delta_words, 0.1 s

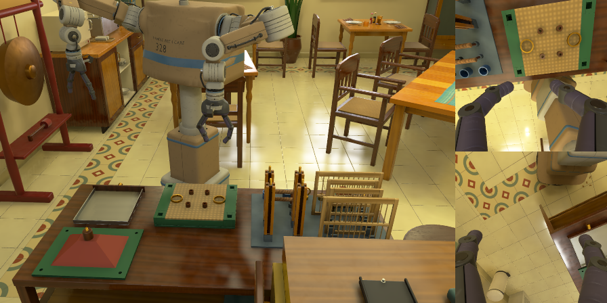R -610 526 1525, 0 100 1, 84 0 -55, 126, tips 0 -74 146, 0 74 147. L -45 577 1188, 0 100 0, -99 0 15, 48, tips 0 33 146, 0 -31 147. Base. Camera 854, 0 47 88, 100 1 0

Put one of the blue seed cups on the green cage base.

R right 0i500500500 L right 44 down 33 away 7 ccw 3 open 1t500499500i500499500
